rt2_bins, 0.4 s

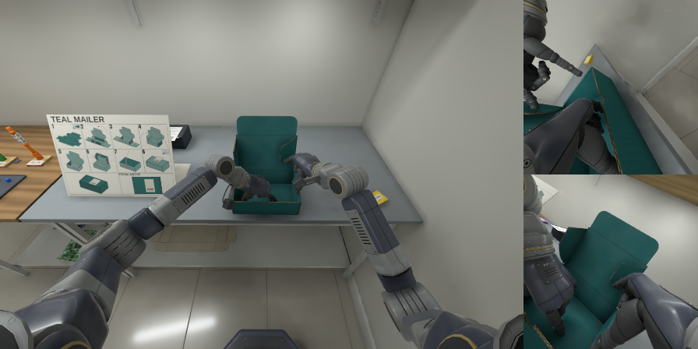R 583 -98 922, 31 26 -91, 89 26 38, 72, tips 15 -12 123, 16 105 124, 6 43 74, -10 40 66, -22 39 59. L 555 12 813, 22 2 -98, -2 100 1, 74, tips 15 13 123, 15 -108 123, 6 -44 74, -10 -40 66, -22 -39 59. Base. Camera 113 1 1396, 71 0 -71, 1 -100 0

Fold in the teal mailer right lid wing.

0 111 88 124 127 128 174 60 128 128 128 128 128 128 128 128 128 128 128 128 128 128 128 128 128 128 128 128 128 100 128 128 128 128 131 129 128 128 128 128 128 128 128 128 128 128 128 128
